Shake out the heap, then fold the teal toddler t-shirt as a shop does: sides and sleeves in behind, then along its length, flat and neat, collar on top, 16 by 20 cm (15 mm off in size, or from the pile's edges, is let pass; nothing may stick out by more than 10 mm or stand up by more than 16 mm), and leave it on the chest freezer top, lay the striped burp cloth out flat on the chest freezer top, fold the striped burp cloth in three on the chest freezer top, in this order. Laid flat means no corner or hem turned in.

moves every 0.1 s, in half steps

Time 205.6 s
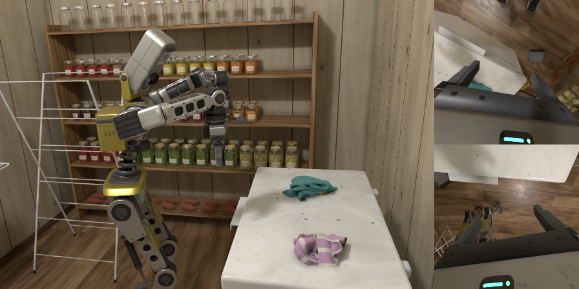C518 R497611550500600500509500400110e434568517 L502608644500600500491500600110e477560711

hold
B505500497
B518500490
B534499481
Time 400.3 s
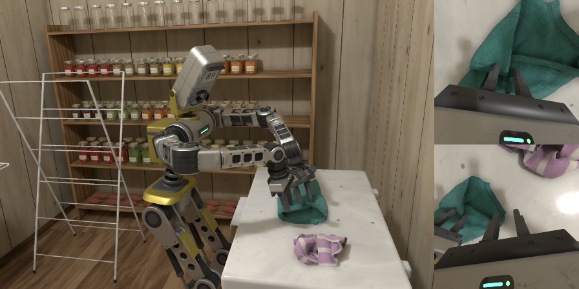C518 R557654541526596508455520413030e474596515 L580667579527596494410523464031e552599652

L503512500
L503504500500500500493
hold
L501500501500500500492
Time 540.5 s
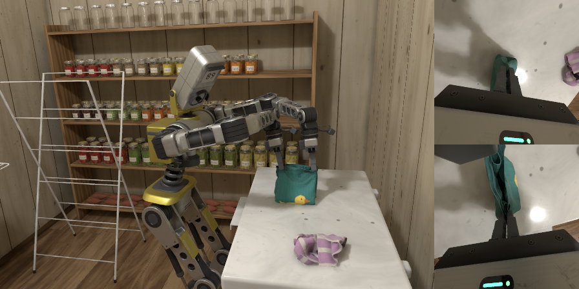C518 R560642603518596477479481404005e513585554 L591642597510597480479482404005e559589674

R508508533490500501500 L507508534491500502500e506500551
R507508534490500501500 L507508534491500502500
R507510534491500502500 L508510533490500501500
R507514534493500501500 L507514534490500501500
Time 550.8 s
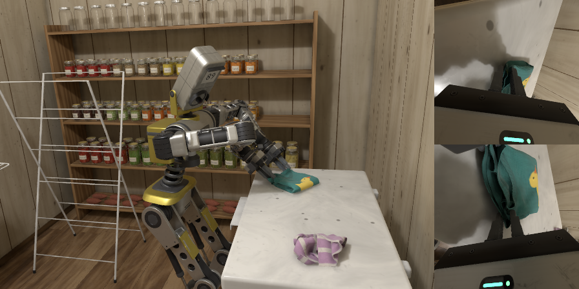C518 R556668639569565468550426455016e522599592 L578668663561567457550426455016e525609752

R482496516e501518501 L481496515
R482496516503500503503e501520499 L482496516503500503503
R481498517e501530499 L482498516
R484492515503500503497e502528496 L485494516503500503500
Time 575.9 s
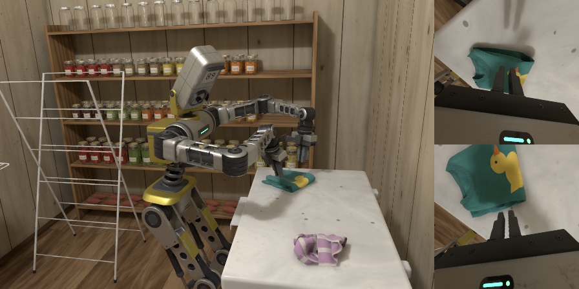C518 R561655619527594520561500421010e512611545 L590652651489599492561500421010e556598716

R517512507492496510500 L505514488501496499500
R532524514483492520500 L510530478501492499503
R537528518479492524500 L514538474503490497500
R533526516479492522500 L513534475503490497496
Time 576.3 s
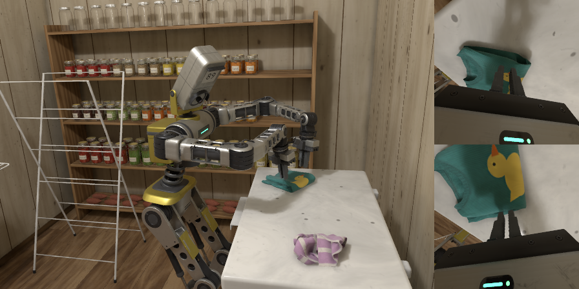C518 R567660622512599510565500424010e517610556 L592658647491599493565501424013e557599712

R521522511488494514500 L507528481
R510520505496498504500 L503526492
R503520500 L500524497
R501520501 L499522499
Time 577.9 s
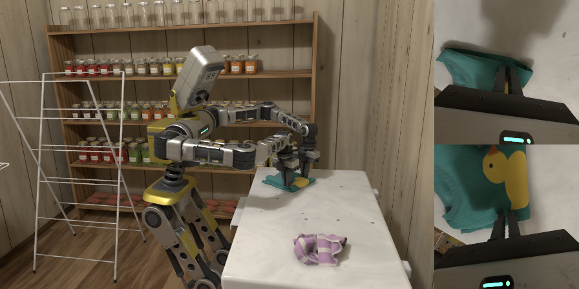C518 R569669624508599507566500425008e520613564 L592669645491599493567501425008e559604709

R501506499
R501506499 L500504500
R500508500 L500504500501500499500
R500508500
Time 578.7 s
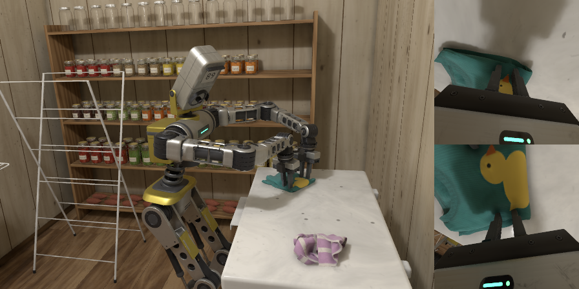C518 R570671623508599507566500425022e520614564 L593670644492599494567501425023e559605708

R505506493500500500507 L506500492500500500508
R506506492 L507500493
R506506492500500500508 L507504493500500500508
R506506492 L507504493
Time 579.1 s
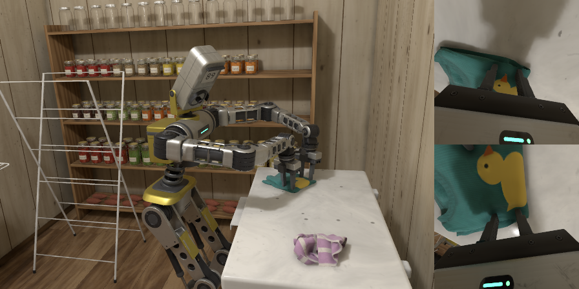C518 R571671622508599507566500425037e519614563 L594670643492599494567501425039e560605706

R507506493497500500507 L506504492500500500508
R507506493 L506504492
R505506493499500501507 L506504495500500500507
R506506492 L507504493
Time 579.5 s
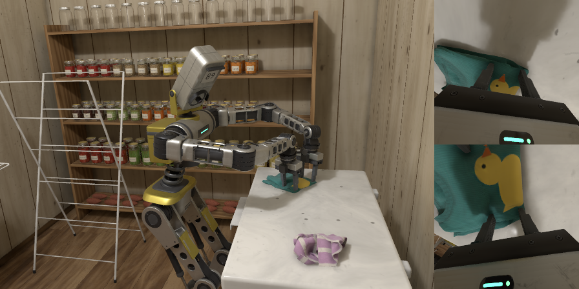C518 R572671621508599507566499425051e519614563 L595671641492599494567501425054e560605704

R506506492500500500508 L507504493500500500508
R506506492 L506504492
R506506492499500499497 L506504495
L504504496
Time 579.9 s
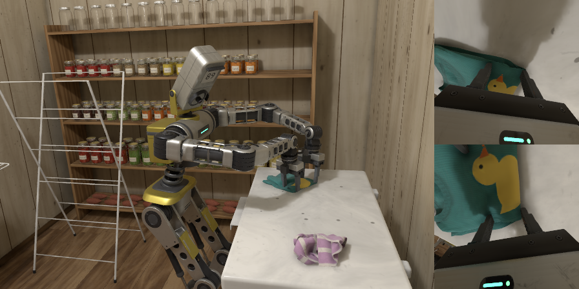C518 R573671619509599507566500425056e519614563 L597671640492599494567501425062e560606702

hold
R501506499499500501500
hold
hold
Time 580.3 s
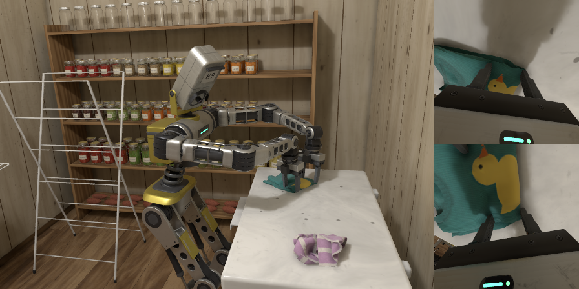C518 R574671619508599507566500425056e519614563 L597671640492599494567501425062e561606701

R501506499499500499503
hold
hold
R500506500497500500497
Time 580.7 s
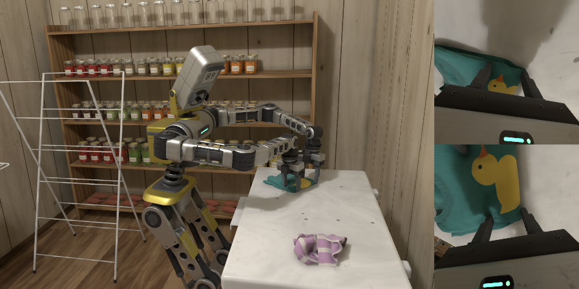C518 R574671619508599507566500425059e519614563 L597671640492599494567501425062e561606701

hold
hold
hold
hold
R500488497497500500503 L501484501
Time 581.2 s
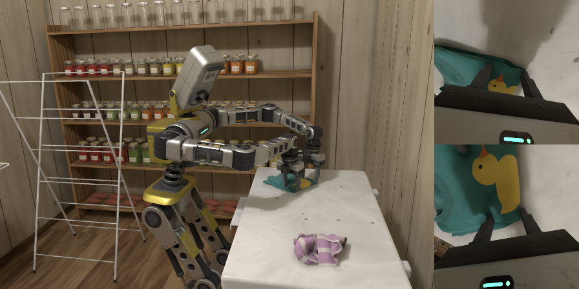C518 R574671619508599507566500425056e519614563 L597671640492599494567501425062e561606701

R497468497497498500504 L504466502500500500503
R496456496 L504454502
R493456498499500499503 L504456504499500501500
R480472499506500489500 L503472519492500510500
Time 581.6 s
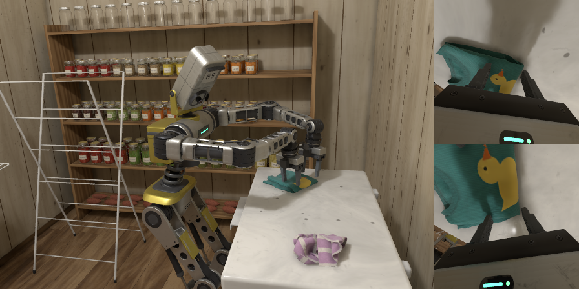C518 R573663618509599506567498425063e519610562 L597663640491599493567501425065e560602702

R463490501515500481500 L502490536485500519500
R455498500520500477500 L501498543479500524500
R452498503521500476505 L502498544479500524504
R452498503521500476500 L503498543480500526500
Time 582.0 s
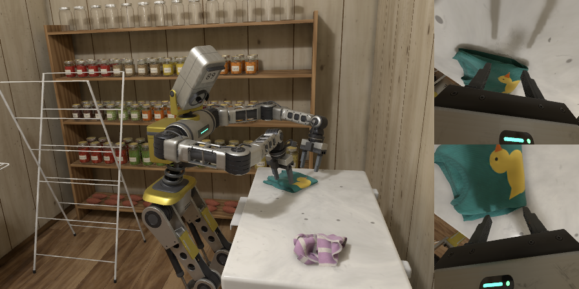C518 R565662619522596516566497425068e513612547 L598661647478596482566501425065e559605708

R452498503520500477500 L503498543480500526500
R452498503518500475500 L502498544480500526500
R455496503517498477500 L502496541482500522500
R472498501512498486500 L500498524488500514500
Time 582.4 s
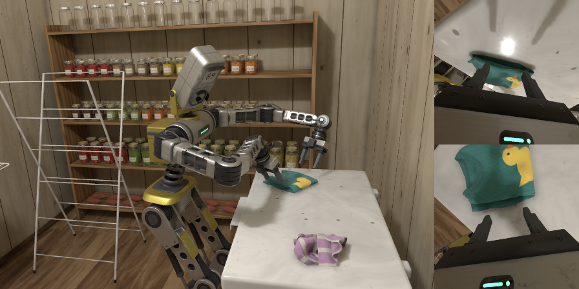C518 R555661619540587529565495425068e504616536 L599660656461587469566503425069e558609710

R490500501504500496503
hold
hold
hold
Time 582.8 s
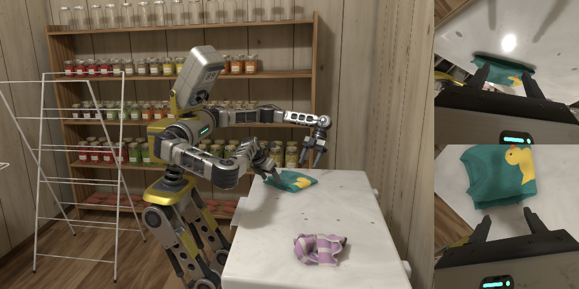C518 R553661620543584532565495424071e503617535 L599660658457584466566503425069e558609710

hold
R499514511509502495500 L497516497494504505500
R497530524516506491500 L493532493488508511500
R496540531518508490500 L492542491487508512500
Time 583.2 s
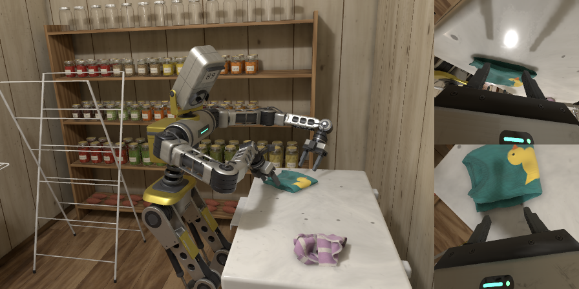C518 R553664622546581536564497423071e502621535 L598663658453581464564502423069e559612708

R497536530516506488500 L492538494487508512500
R499526520512504492500 L493530495
R501518507 L495520494
R504514504500500500500 L495512497
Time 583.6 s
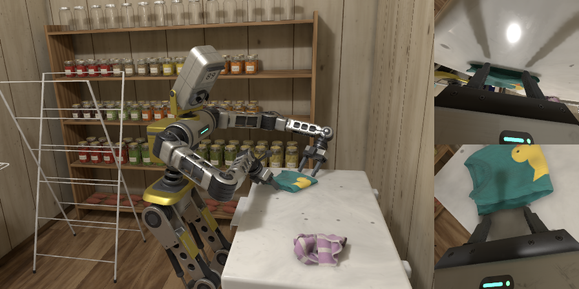C518 R553670626552575541561500421071e500629536 L596670656448576461561501421069e559617704

R504514504 L495512497
R507508505 L493508495
R510504508 L492504494
R511500509 L490500492
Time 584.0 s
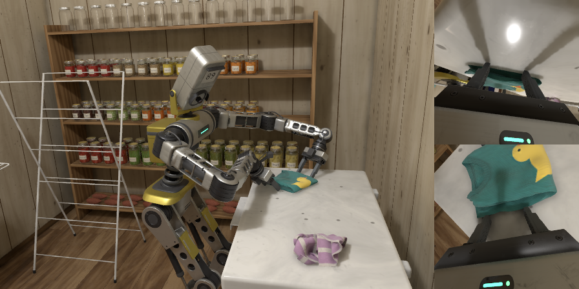C518 R554672628552575540561500421071e501629537 L595671655448576461561501421069e559617705

R511500509 L490500492
R512500508 L490500492
R512500511 L490500492
R512500511500500500497 L490500492
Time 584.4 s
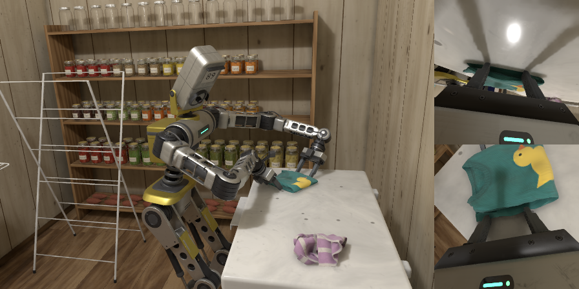C518 R557672630552575540561500421071e503629539 L593671653448576461561501421069e558617707

R511500509500500500509 L490500492
R511500509 L490500492
R512500508 L489500491
R511500509 L490500492
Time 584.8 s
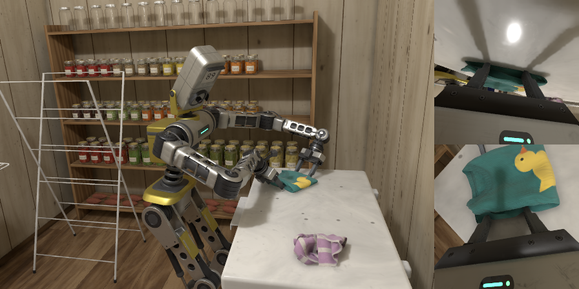C518 R559671631552576540561500421070e505629542 L591671652448576461561501421069e558617709

R511500509 L490500492
R508500506
hold
R500500500
hold
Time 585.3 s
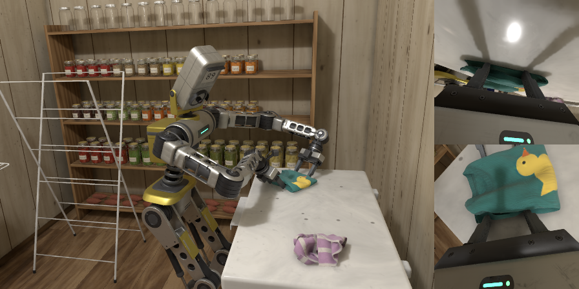C518 R560671632552575540561500421070e506629543 L590671651448576461561501421069e558617710

R499500499
R495498497 L505498503
R490494492 L510496508497500500500
R488492489 L511494509
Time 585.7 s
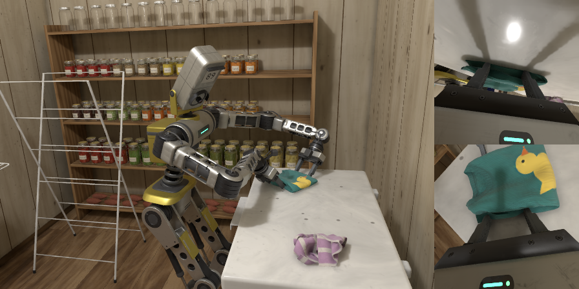C518 R559671631552575540561500421070e505629542 L591671652448575460561500421069e558617709

R488494489 L512494511
R488494489 L512492511
R488492489499500501500 L511490509501500499500
R492484491492500510500 L510482508508500490500
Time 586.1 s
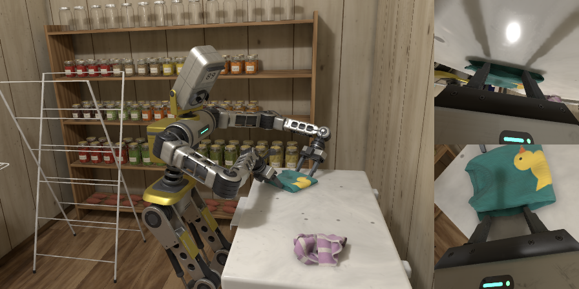C518 R556669629551576539561500421070e504628539 L593669654449576461561500421069e558616708

R495474494485500519500 L508474506514500482500
R496466496482500522500 L508468506517500477500
R493466495480500523500 L507466507518500475500
R493466493482500525500 L507466505518500475500
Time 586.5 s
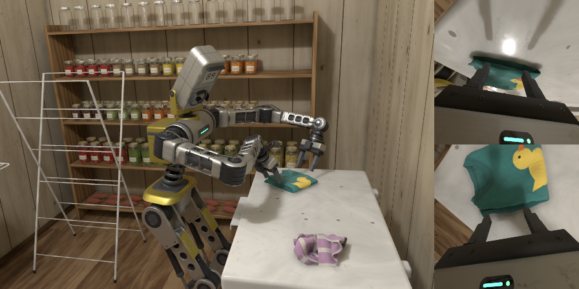C518 R555662628538588529561500421070e510618544 L595662655463588471561499421069e557610713

R495468494483500523500 L507468505518500478500
R497480497489500515500 L505480503511500488500
hold
L500500500500500500500
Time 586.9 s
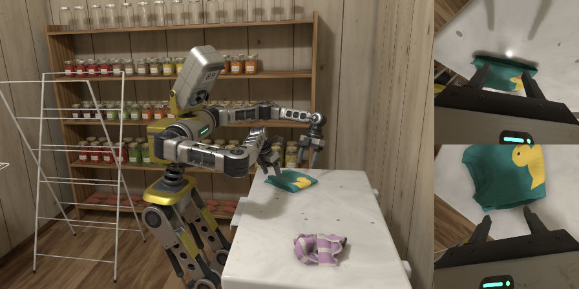C518 R555659627529593523561500421070e513613547 L596659656470592477561500421069e557606715

R500500500 L500500500
R499502501500500500495 L499502501501500499489
R490516507496500504500 L498518504506500495500
R481532515491500511495 L497532508511500488487
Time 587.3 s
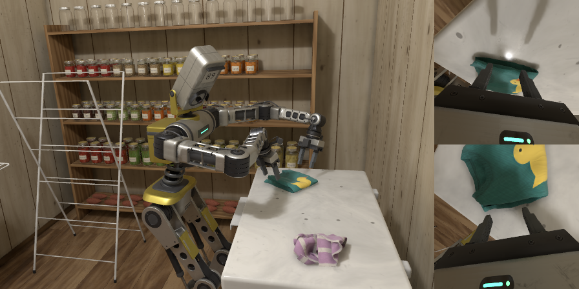C518 R554660628528593522561500421065e513613548 L596660656472593478561500421058e557606715

R476540516488500514500 L497542511511500485500
R478540514488500514500 L495540510511500485500
R487534509 L496534504508500490500e500502503
R497528505497500503500 L497526500
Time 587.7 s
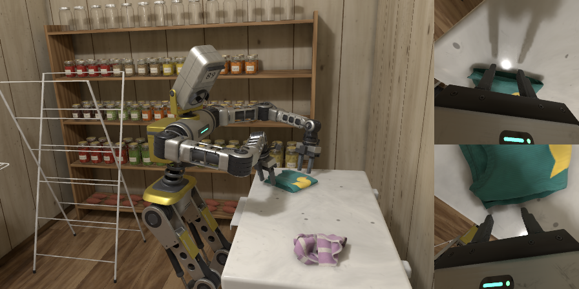C518 R550668631520597515561500421060e516615554 L595669658481597485561500421045e556607718

R503524503 L497524497
R504522504e500522506 L496522496
R508512506e501516507 L493514495
R510504508e504504510 L492504494
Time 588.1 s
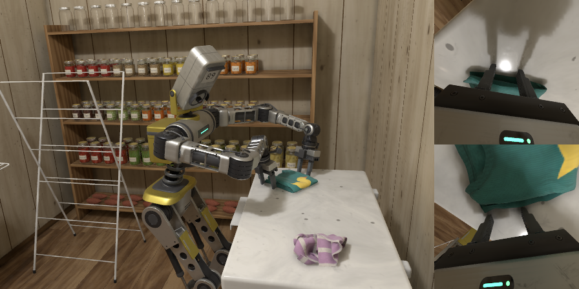C518 R551672632520597515561499421060e516618556 L594672657481597485561500421045e556609718

R511498509 L490500492
R511500509 L490500492
R514500509 L490500492
R514500509 L490500492
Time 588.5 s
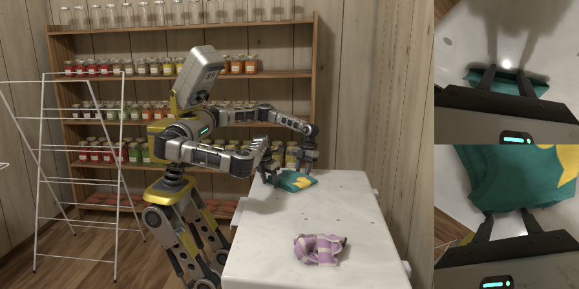C518 R553672634520597515561499421060e517618558 L592672655481597485561500421045e556609718

R511498509 L490498492
R508496509 L492496494
R510496508 L493496495
R508496506 L493496495
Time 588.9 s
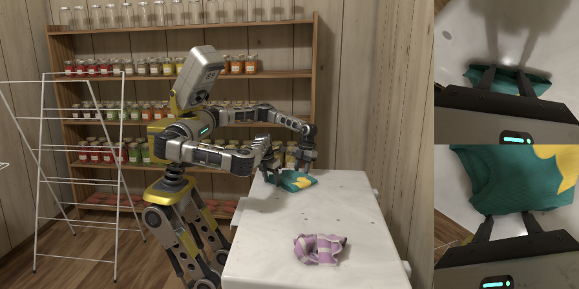C518 R556672636520597515561499421060e518617560 L590672654481597485561500421045e555609718

R508496506 L493496493
R508496506 L493496493
R507496505
hold
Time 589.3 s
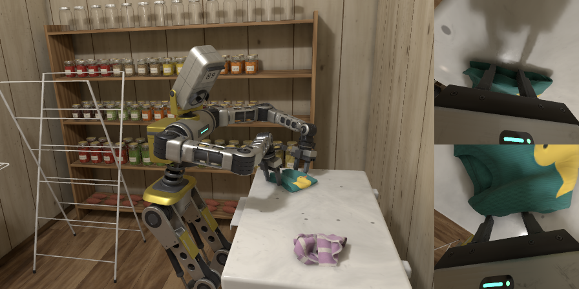C518 R557671637520597515561499421060e519617562 L589671653481597485561500421045e555608718

hold
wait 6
R493500495 L504498504
R488498489 L511496509
R485496486 L514494512
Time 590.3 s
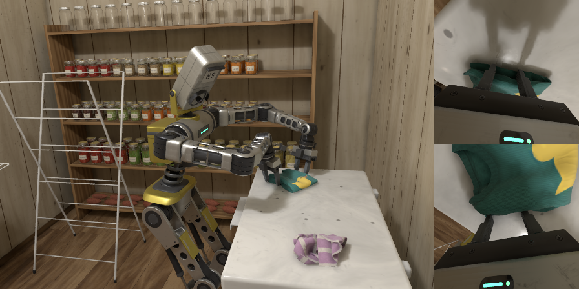C518 R556671636520597515561499421060e518617560 L590671654481597485561500421045e555608718

R485496489501500501500 L515494511
R485496489 L515494511
R488494489500500503495 L512492511
R496480493496500504500 L505480506504498496500
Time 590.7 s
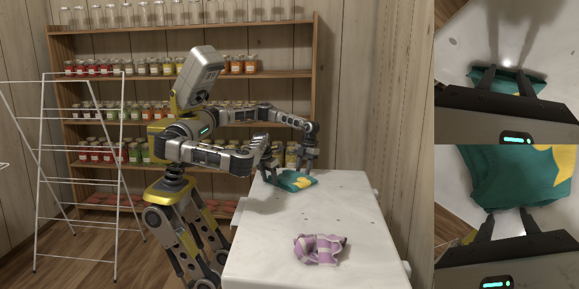C518 R553670633519597515561500421055e517616557 L593669656481597485561500421045e555608718

R506468495494500508495 L499468501508498490500
R512462495492500510500e505484509 L493462498509500489500e498470504
R513462496492500510495e509474519 L492462497509500489497
R520466504494500508500e511472528 L484466491508500490500
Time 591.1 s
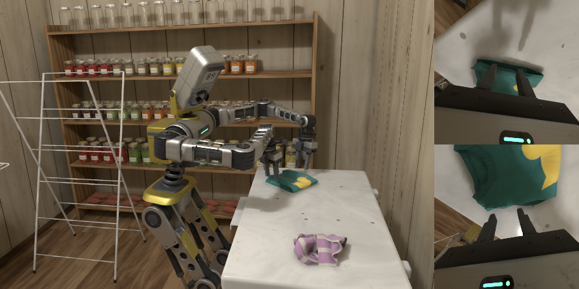C518 R554662632513599510561500421045e519612560 L592662656488599491562500421042e555603719

R529474509494500508495e512480537 L475474487508500490500
R533478510494500508500 L471478486508500490500
R532478512494500505500 L473478484507500493500
R518486508497500503500 L482486489504500496500
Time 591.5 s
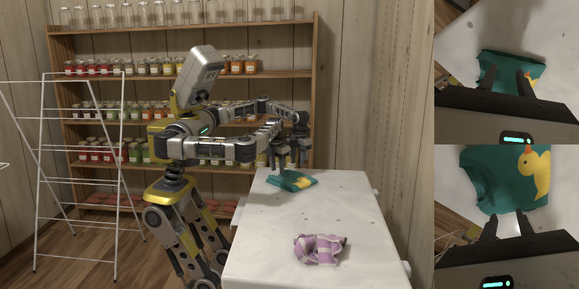C518 R561656634507600506561500421040e521608568 L586656653495600497562500421042e555599719

R505496503499500501500 L493496495501502499497
L500500500500500500497
hold
hold
hold
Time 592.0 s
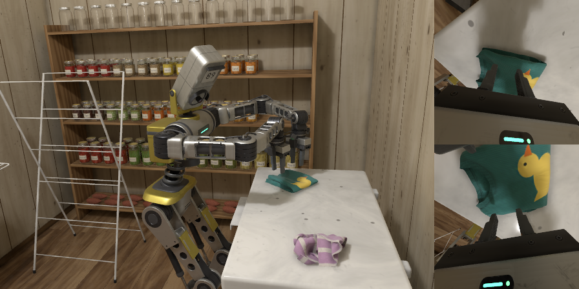C518 R562656635507600505561500421040e521607570 L585656653496600497562500421039e555599719

R506508495500500500489 L505510493500502500490
R512518489500500500479 L512520486500502500480
R515522487 L515526484
R515522487500500500490 L515524484500500500490
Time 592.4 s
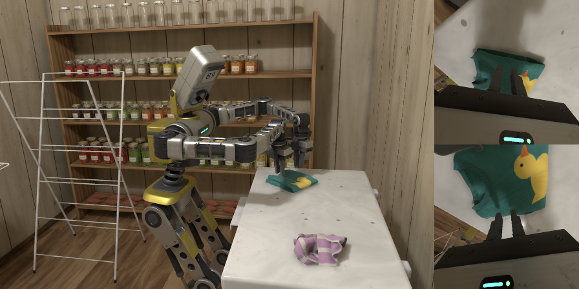C518 R563659633507600505561500421019e521609569 L587659651496600497561500421019e556600716

R515520489 L514524485
R515522489 L514524485
R510520493 L506522489
R507518499 L500518494
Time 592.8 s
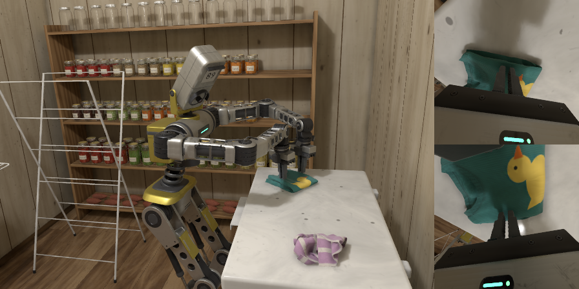C518 R566664631507600505561500421008e521611569 L590664648496600497561500421008e558602712

R504516504 L495518497
R505518506 L495518497
R505518506 L495518497
R504518504 L497516497
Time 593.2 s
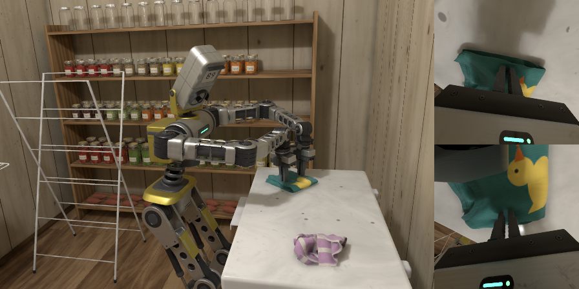C518 R568667632507600505561500421008e521613570 L589668647496600497561500421008e558604712

L499510499
R501504499
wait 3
L500502500
R501504501
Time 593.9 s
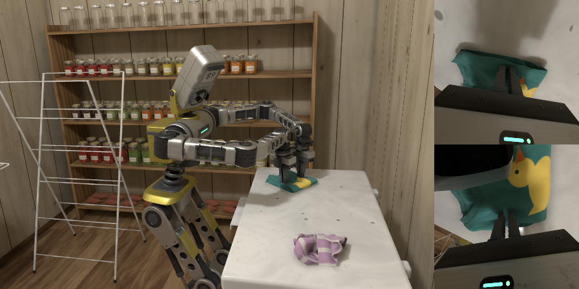C518 R568669632507600505561500421008e521613571 L589669647496600497561500421008e558604712

R501506501 L499504499
R501506501 L499504499
R500506500
R500506500 L500502500
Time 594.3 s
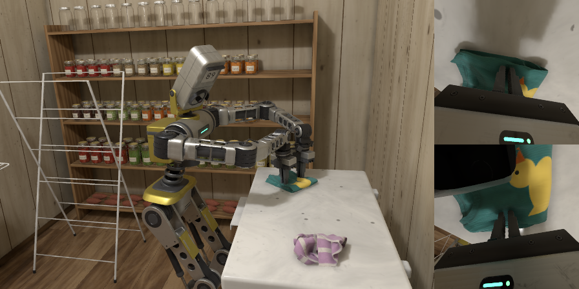C518 R568670632507600505561500421008e521614571 L589670647496600497561500421008e558605712

R501506501500500500510 L500504500499500501510
hold
L500504500
R500504500
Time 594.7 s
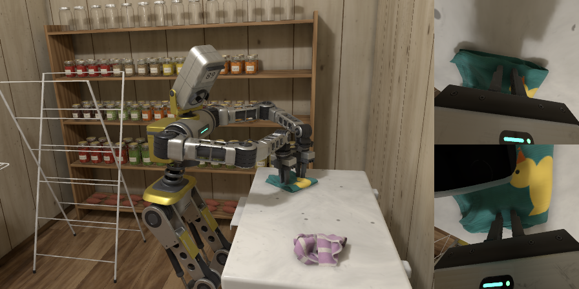C518 R568670632507600505561500421018e521614571 L588670647495600496561500421018e558605712

R500506500500500500511 L500504500500500500511
hold
L500504500
hold
R500506500500500500511 L500504500500500500510
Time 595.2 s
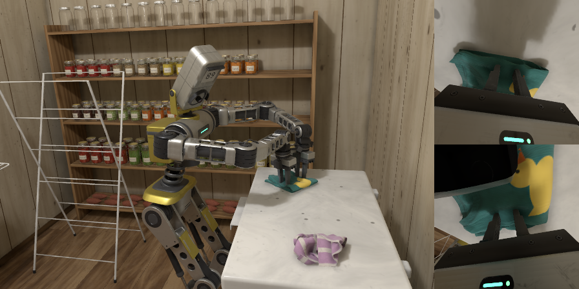C518 R568670632507600505561500421028e521614571 L588670646496600496561500421028e558605712

hold
L500506500
hold
R500506497500500500510 L500504500500500500511
